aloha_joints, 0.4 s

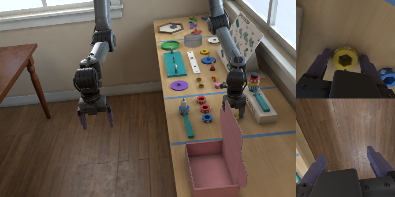R joints 25 2 5 72 -3 -97 -2, 573 -288 212, 0 0 -100, 0 -100 0, 94. L joints -6 9 4 78 -28 -70 35, 367 305 15, 1 0 -100, 21 -98 0, 72. Torso joints 716. Base. Camera 1487 -52 915, -83 -3 -55, 4 99 -10
[-0.097, 0.152, 0.075, 1.354, -0.481, -1.225, 0.605, 0.76, 0.437, 0.032, 0.083, 1.262, -0.048, -1.700, -0.041, 1.00, 0.716, 0.000, 0.000, 0.000]

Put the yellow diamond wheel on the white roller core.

[-0.094, 0.163, 0.063, 1.350, -0.498, -1.219, 0.634, 0.44, 0.437, 0.032, 0.083, 1.263, -0.048, -1.701, -0.042, 1.00, 0.716, 0.000, 0.000, 0.000]
